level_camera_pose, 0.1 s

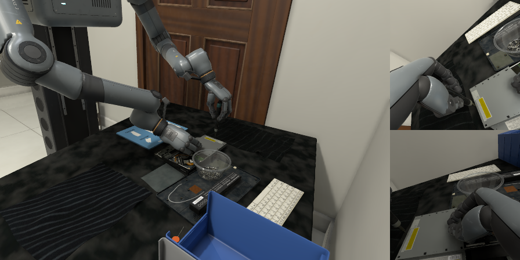R 36 427 749, 64 63 45, 58 -1 -82, 0, tips 17 42 122, 24 53 125, 6 44 71, -13 41 63. L 111 341 837, 2 100 3, -87 1 49, 8, tips 16 -34 123, 24 -58 124, 6 -59 124, -14 -43 56. Base. Camera 960, 3 44 90, 100 -7 0
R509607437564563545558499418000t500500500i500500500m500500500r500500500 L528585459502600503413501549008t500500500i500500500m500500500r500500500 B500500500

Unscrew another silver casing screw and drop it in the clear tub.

Rt499502500i500497499 L528586459502600505400502500000t504465483i499519491m500520488
